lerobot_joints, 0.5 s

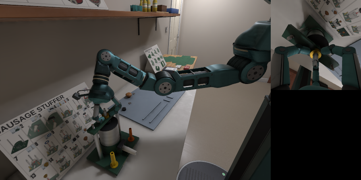R joints -28 76 48 40 -106 124, 571 345 1050, 0 0 -100, 21 -98 0, 34, tips 0 -26 136, 21 12 137, -22 13 136. Torso joints 578. Base. Camera 238 673 1414, 42 -77 -47, -89 -46 -5
{"j1.pos": -28.5, "j2.pos": 75.8, "j3.pos": 48.3, "j4.pos": 40.2, "j5.pos": -106.1, "j6.pos": 124.2, "grip.pos": 23, "thumb_x.pos": 0.0, "thumb_y.pos": -26.0, "thumb_z.pos": 135.6, "index_x.pos": 20.9, "index_y.pos": 12.1, "index_z.pos": 136.5, "middle_x.pos": -21.7, "middle_y.pos": 12.5, "middle_z.pos": 136.1, "t1.pos": 577.9, "forward.pos": 0.0, "left.pos": 0.0, "turn_left.pos": 0.0}

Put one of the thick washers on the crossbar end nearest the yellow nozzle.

{"j1.pos": -28.5, "j2.pos": 78.2, "j3.pos": 46.7, "j4.pos": 40.3, "j5.pos": -106.7, "j6.pos": 124.7, "grip.pos": 25, "thumb_x.pos": 0.0, "thumb_y.pos": -26.8, "thumb_z.pos": 136.6, "index_x.pos": 23.8, "index_y.pos": 13.6, "index_z.pos": 136.5, "middle_x.pos": -23.4, "middle_y.pos": 13.8, "middle_z.pos": 136.2, "t1.pos": 578.0, "forward.pos": 0.0, "left.pos": 0.0, "turn_left.pos": 0.0}
